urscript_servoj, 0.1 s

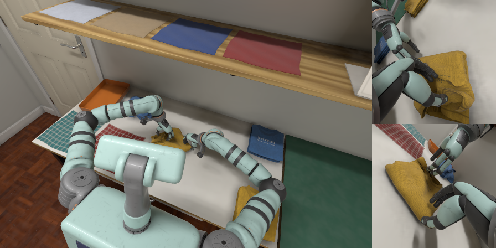R joints 83 46 -62 99 93 -55 16, 550 23 851, 6 16 -99, 37 91 17, 33, tips 13 17 104, 18 62 106, 3 62 105. L joints 85 62 -57 98 128 -93 -6, 532 160 876, -1 26 -97, -4 97 26, 40, tips 12 -13 104, 18 -65 105, 3 -66 105. Torso joints 141. Base. Camera -2 -144 1641, 64 22 -74, 38 -92 5
servoj([1.4514, 0.7944, -1.0816, 1.7341, 1.6195, -0.9562, 0.2814]) # right
rq_move(152) # right
set_thumb([0.013, 0.017, 0.104]) # right
set_index([0.018, 0.062, 0.106]) # right
set_middle([0.003, 0.062, 0.105]) # right
servoj([1.4809, 1.0773, -1.0004, 1.7155, 2.2378, -1.6299, -0.1061]) # left
rq_move(130) # left
set_thumb([0.012, -0.013, 0.104]) # left
set_index([0.018, -0.065, 0.105]) # left
set_middle([0.003, -0.066, 0.105]) # left
set_torso([0.141])
set_base([0.000, 0.000, 0.0000])

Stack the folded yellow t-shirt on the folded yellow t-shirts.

servoj([1.4345, 0.7885, -1.0849, 1.7287, 1.6036, -0.9443, 0.2706]) # right
rq_move(151) # right
servoj([1.4695, 1.0769, -0.9996, 1.7142, 2.2285, -1.6233, -0.1154]) # left
rq_move(131) # left
set_middle([0.003, -0.065, 0.105]) # left
